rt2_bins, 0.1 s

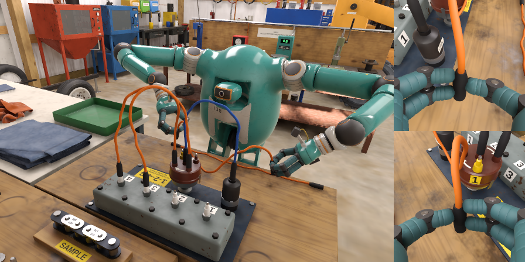R 430 -87 156, 43 65 -62, 86 -51 5, 9, tips 0 -14 130, 12 11 130, -12 13 131. L 451 261 135, 19 -76 -62, -98 -20 -5, 10, tips 0 15 129, 12 -12 130, -12 -13 131. Base. Camera 1149 331 576, -81 -38 -44, -45 89 4

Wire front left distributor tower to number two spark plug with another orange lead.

0 130 139 133 136 125 118 255 128 128 128 128 128 128 128 128 128 140 124 134 120 127 132 255 128 128 128 128 128 128 128 128 128 128 128 128
